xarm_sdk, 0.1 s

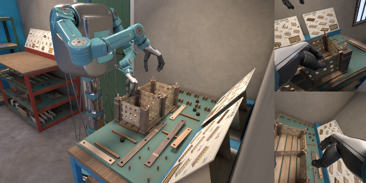R 478 -102 355, 0 0 -100, 82 58 0, 50, tips 15 14 125, 21 79 126, 4 79 126. L 323 -80 158, -7 -50 -87, -96 26 -7, 3, tips 15 -38 125, 24 -56 126, 7 -56 126. Base. Camera 744 -1001 655, -33 84 -43, 93 37 2
right.set_servo_cartesian([478.0, -101.7, 354.7, -179.8, -0.2, 125.3])
right.set_gripper_position(442)
right.move_thumb(15.0, 14.0, 124.7)
right.move_index(20.9, 78.9, 125.6)
right.move_middle(4.5, 79.0, 125.8)
left.set_servo_cartesian([322.9, -79.8, 158.1, -175.3, -29.7, -107.3])
left.set_gripper_position(29)
left.move_thumb(15.4, -37.7, 124.7)
left.move_index(24.2, -56.2, 126.2)
left.move_middle(6.8, -55.7, 126.0)
base.move(0.0, 0.0, 0.0)

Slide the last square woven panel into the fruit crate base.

right.set_servo_cartesian([478.0, -101.7, 354.8, -179.8, -0.2, 125.3])
right.set_gripper_position(440)
right.move_thumb(14.9, 14.2, 124.7)
right.move_index(20.9, 79.1, 125.6)
right.move_middle(4.5, 79.0, 125.7)
left.set_servo_cartesian([322.7, -79.8, 157.7, -175.4, -29.7, -107.2])
left.set_gripper_position(61)
left.move_thumb(15.4, -35.7, 124.8)
left.move_index(24.2, -59.2, 126.2)
left.move_middle(6.5, -57.2, 125.7)
